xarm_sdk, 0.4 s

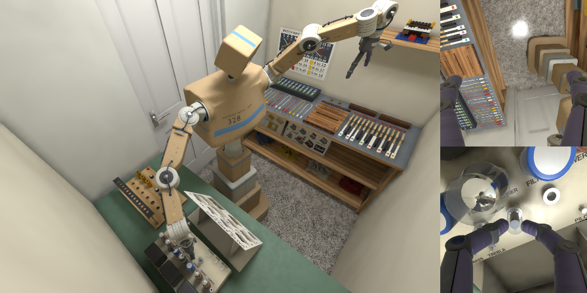R 352 -570 109, -2 1 -100, -95 32 2, 14, tips 0 -14 145, 0 17 145. L 388 438 696, 0 0 -100, 0 -100 0, 126, tips 0 75 146, 0 -74 147. Base. Camera 740 -588 1227, -56 37 -74, 61 79 -7
right.set_servo_cartesian([351.5, -569.5, 108.9, 178.7, 0.0, -108.5])
right.set_gripper_position(93)
right.move_thumb(0.0, -13.9, 144.9)
right.move_index(0.0, 16.5, 145.2)
left.set_servo_cartesian([387.9, 437.7, 695.7, -180.0, -0.1, -0.1])
left.set_gripper_position(850)
left.move_thumb(0.0, 74.6, 146.0)
left.move_index(0.0, -74.1, 146.5)
base.move(0.0, 0.0, 0.0)

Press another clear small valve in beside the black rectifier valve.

right.set_servo_cartesian([351.5, -569.5, 108.9, 178.6, 0.0, -108.5])
right.set_gripper_position(158)
right.move_thumb(0.0, -19.9, 145.2)
right.move_index(0.0, 21.9, 145.5)
left.set_servo_cartesian([388.7, 435.9, 696.3, -179.9, -0.1, -0.1])
base.move(0.1, 0.0, 0.0)
